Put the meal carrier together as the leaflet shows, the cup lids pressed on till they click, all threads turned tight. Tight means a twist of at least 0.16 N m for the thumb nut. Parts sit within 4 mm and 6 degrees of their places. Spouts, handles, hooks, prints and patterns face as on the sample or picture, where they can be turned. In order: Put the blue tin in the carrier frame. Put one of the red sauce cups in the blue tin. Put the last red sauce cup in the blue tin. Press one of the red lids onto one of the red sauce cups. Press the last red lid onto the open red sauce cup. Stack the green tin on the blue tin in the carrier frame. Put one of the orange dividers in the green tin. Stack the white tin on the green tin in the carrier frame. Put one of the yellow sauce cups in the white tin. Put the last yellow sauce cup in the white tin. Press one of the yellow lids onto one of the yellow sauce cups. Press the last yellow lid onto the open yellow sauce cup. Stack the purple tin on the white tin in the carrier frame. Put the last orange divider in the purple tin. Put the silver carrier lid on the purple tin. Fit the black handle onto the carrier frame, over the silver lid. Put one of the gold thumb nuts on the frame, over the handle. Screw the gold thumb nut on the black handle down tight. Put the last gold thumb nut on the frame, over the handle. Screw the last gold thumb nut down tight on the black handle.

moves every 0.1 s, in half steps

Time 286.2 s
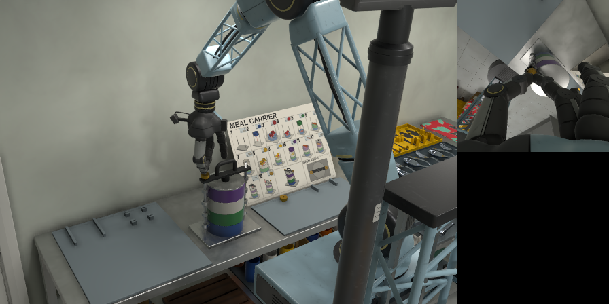C526 R487675586500600500522500597000t500489675i530595676m500507678r470595676e538535511

R498498502500408500500e514498512
R496500501500404500500
R498500498500402502500
R498500498500402502500
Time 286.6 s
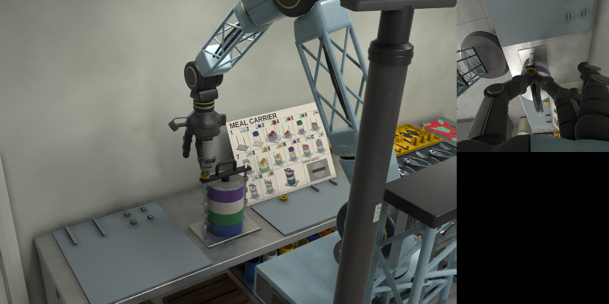C526 R486675586500600500458500591000t500489675i530595676m500507678r470595676e541535513

R500500498498404500500t500507498i500496502m500488495r500496502
R497500496498404500500t500501499i500498501m500496498r500498501
R497500496500404500500i500506497m500496498r500506497
R500500498500402502500t500501499i500512494m500496498r500511494
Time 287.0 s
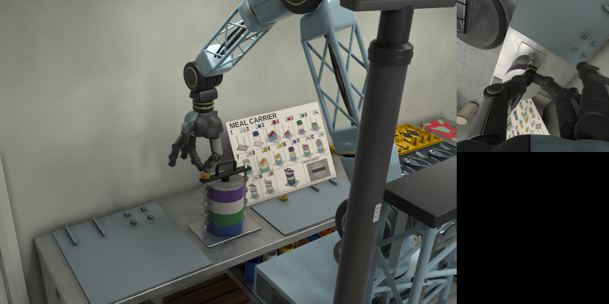C526 R485675585500600500411500545000t500488675i530594677m500508678r470594677e545535517

R501498496500402500500i500513493r500512493
R502500498498404500500i500510495r500510495
R502500498498404500500i500506496r500507497
R502500498498404502500t500501499i500504498m500496498r500504498
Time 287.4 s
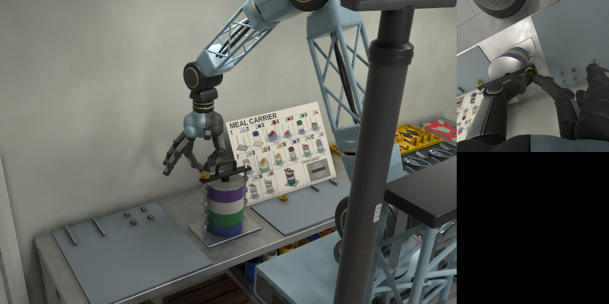C526 R486675585500600500402500479000t500488675i530608670m500508678r470609669e549534520

R502500498500402502500
R504500497500404500500r500501499
R504500497500404500500e514500510
R504500497500404500500i500500499
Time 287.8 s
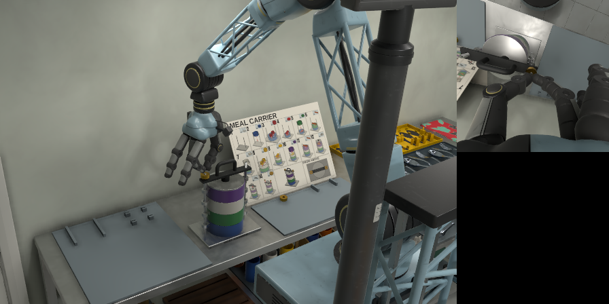C526 R486675584500600500437500422000t500487675i530610668m500507678r470610668e553534523

R504500497500402502500i500501499m500497499
R504502499498410500500i500501499
R502512502498446500500
R498522500500492500500
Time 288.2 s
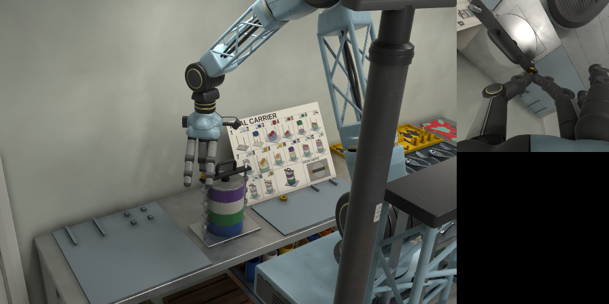C526 R487676584500600500490500401000t500487675i530611668m500507678r470610668e556535526

R498520498500544500500
R498508498500578500500
R498508500500596500500t500505498i500499500m500491496
R498508500500600498500t500509497i500495503m500486494r500495503
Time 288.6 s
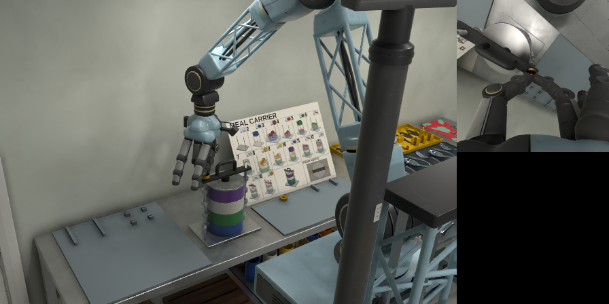C526 R486677584500600500450500414000t500487675i530610668m500507678r470610668e553535524

R498508500500602498500i500492505r500493504
R498508500500602500500t500509497i500493504r500492505
R498508500500600500500i500492504m500486494r500492504
R498508500500600500500t500509497i500492504r500493504
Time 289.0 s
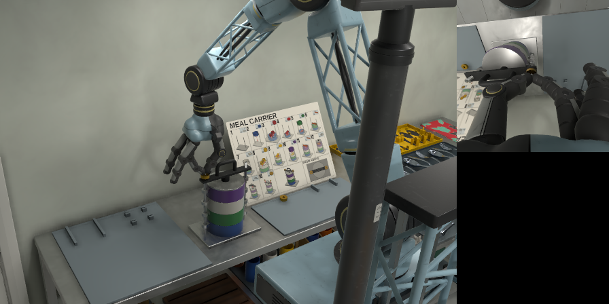C526 R486677585500600501406500466000t500488675i530602673m500506677r470602673e548535521

R498508502498600500500r500494503
R498508502500600500500t500510497i500496502r500495502
R498508502500600500500
R498508502500600500500i500498501
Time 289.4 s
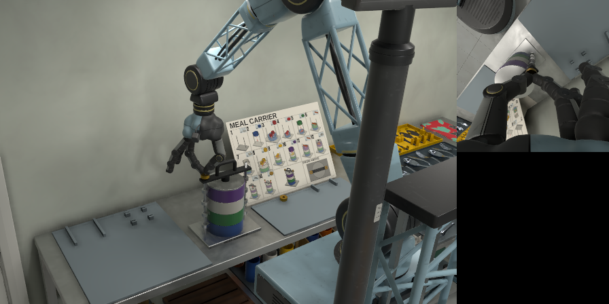C526 R486677585500600500405500533000t500489675i530596676m500506678r470595676e544535518

R500508502500600500500
R500508502500600500500e470504481
R500508502500600500500m500485493
R500508502500600500500
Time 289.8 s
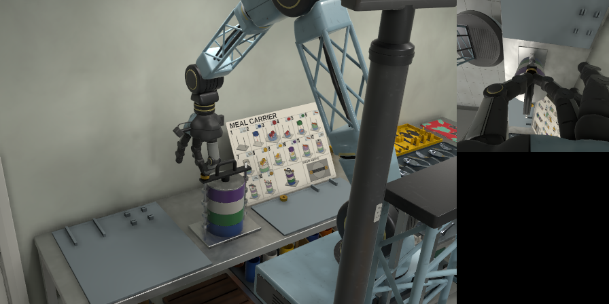C526 R486677586500600500447500585000t500489675i530595676m500506678r470594676e540536514

R500508502502600500500
R500508502502600500500
R500508502502598500500
R500498502500574500500
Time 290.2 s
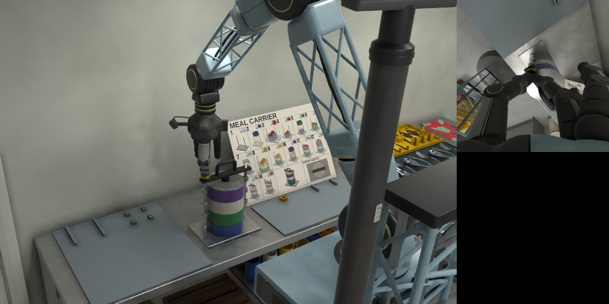C526 R487677586500600500512500599000t500489675i530594676m500506678r470594676e536536511

R500488502500542500500
R498486500500488500500
R498488498502440500500
R496496501500410500500
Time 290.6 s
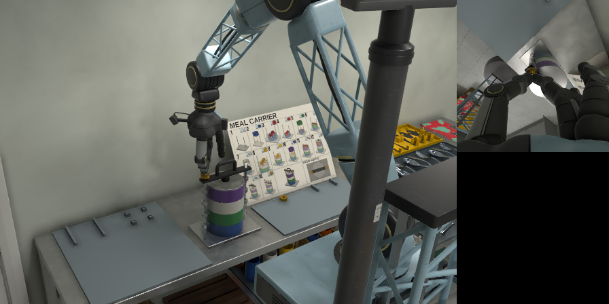C526 R487675586500600500511500599000t500489675i530594676m500507678r470594676e537535510

R496500501500402500500
R498500500500402500500
R497500496500404502500
R497500496498404502500t500508497i500498501m500487494r500498501
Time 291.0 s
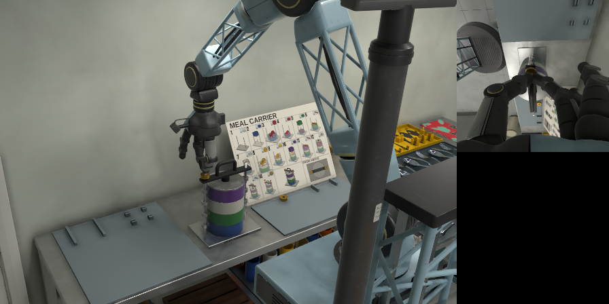C526 R486675586500600500446500584000t500489675i530594676m500507678r470594676e541535513

R500500498498404500500t500501499i500496502m500496498r500496502
R500500498500404500500i500505498m500497498r500505498
R499500496500402500500t500501499i500511495r500511495
R499500496498402500500i500513493r500513493
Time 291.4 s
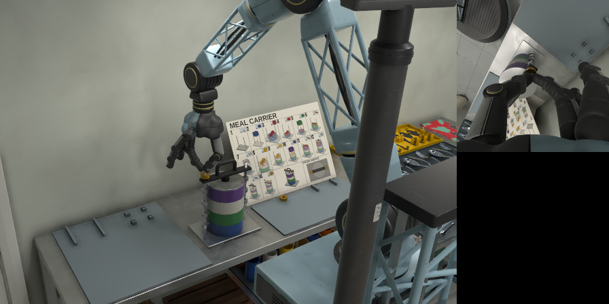C526 R485675585500600500405500532000t500488675i530598675m500508678r470598675e545535517

R502500498498404500500i500510494r500510494
R502500498500404502500i500507496r500507496e516500509
R501498496500404502500
R501498496500402500500t500501499
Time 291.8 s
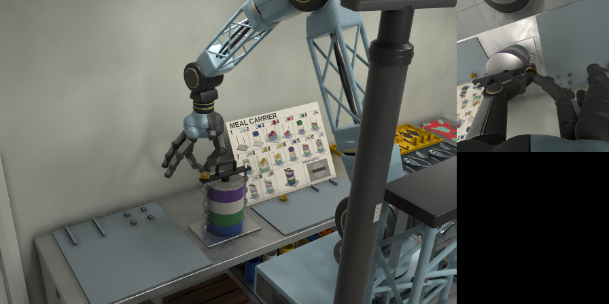C526 R486675584500600500406500466000t500488675i530609669m500508678r470609669e548534519

R504500499498404500500i500501499r500501499
R504502499498404500500
R504500499500404500500m500497499
R504500497500402502500
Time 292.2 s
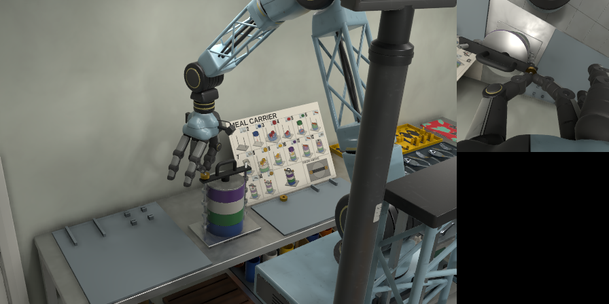C526 R486675584500600500448500414000t500487675i530610668m500507678r470610668e552534522

R504500499500406502500
R504510499498438500500
R500522500500482500500
R496522501500534500500
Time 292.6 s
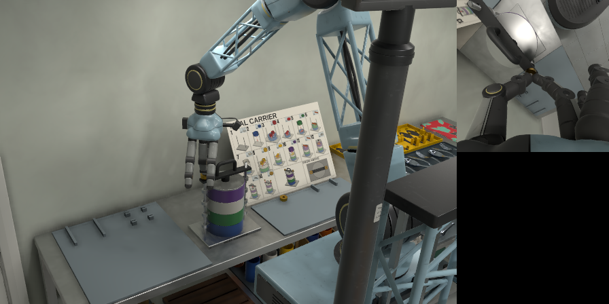C526 R487677584500600500489500401000t500487675i530610668m500508678r470610668e555535526

R498510500500572500500
R496508501500594500500t500505499i500501500m500492497r500501500
R496508501500600498500t500508497i500497502m500486494r500496502
R498508500500602498500t500509497i500492505m500485494r500492505
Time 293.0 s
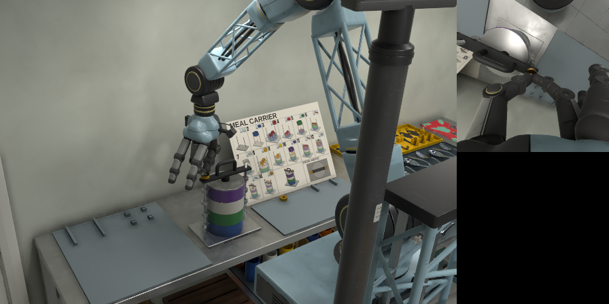C526 R486677584500600500438500421000t500488674i530610668m500507677r470610668e551535523

R498508500500602498500i500492505r500492505
R498508500500600500500i500492505r500492504
R500508502500600500500t500509497i500494503r500492504e473502482
R500508502500600500500m500486494
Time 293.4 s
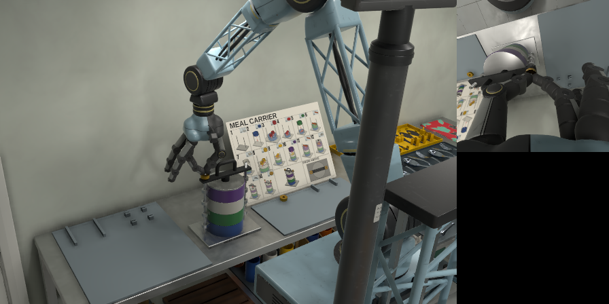C526 R486677585500600500402500478000t500489675i530600674m500506677r470599674e547535520

R500508502500600500500i500497501r500496502
R500508502500600500500i500496501
R500508502500600500500t500509497
R500508502500602500500i500498501
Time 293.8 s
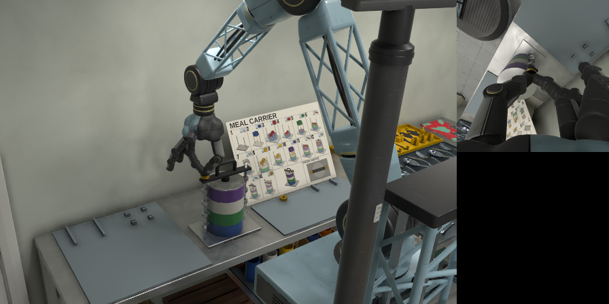C526 R486677586500600500411500545000t500489675i530595676m500506677r470596676e542535516

R502508502500602500500
R502508502500600500500
R502508502500600500500
R502508502500600498500
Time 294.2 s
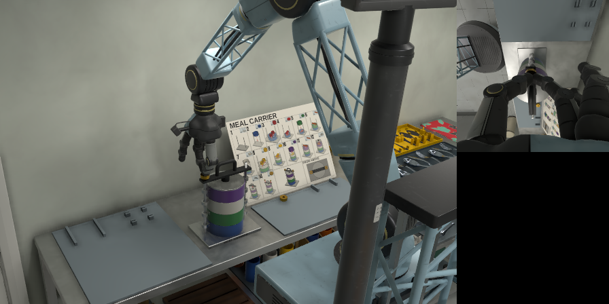C526 R486677586500600500459500591000t500489675i530595676m500507678r470595676e539536513

R502508502500600498500
R502508502500600500500
R502508502502578500500
R502508500502540500500
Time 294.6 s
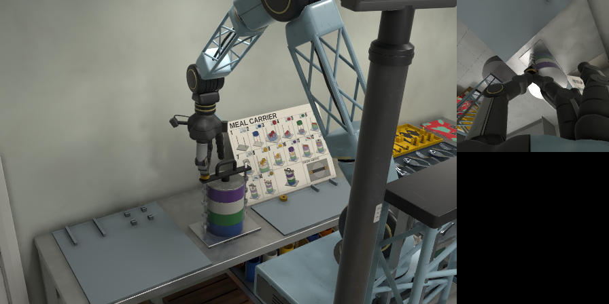C526 R487677586500600500521500598000t500489675i530595676m500506678r470595676e535536510

R500508500500512500500
hold
hold
R500496498i500501500
